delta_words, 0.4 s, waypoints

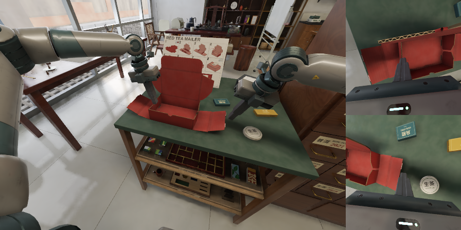R 251 366 419, -19 94 28, 93 27 -26, 0. L -90 370 539, 24 97 -1, 92 -23 -33, 0. Base. Head 13 41. Camera 431, 0 65 76, 100 0 0

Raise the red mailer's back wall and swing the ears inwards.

R right 4 down 7 tipaway 0 L down 5 tipaway 0 open 1 B500500500 E501500
